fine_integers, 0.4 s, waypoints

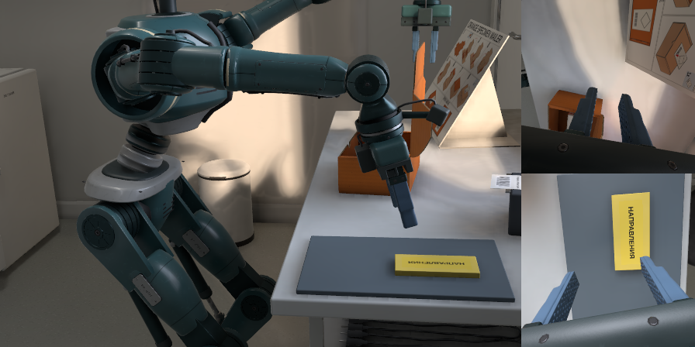R 590 -424 920, 25 8 -97, 29 -96 0, 77. L 563 249 1049, -2 -11 -99, 100 -1 -2, 28. Base. Camera 693 -1413 1296, -30 90 -30, 95 30 -5
58957,-42420,92019,-30427,-4458,-3968,7683,56335,24903,104876,21783,21694,-1486,2784,0,0,0

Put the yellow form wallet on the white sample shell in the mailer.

63860,-45463,91359,-30872,-1976,-4271,7683,56328,24910,104879,21786,21694,-1501,2784,0,-5,-1
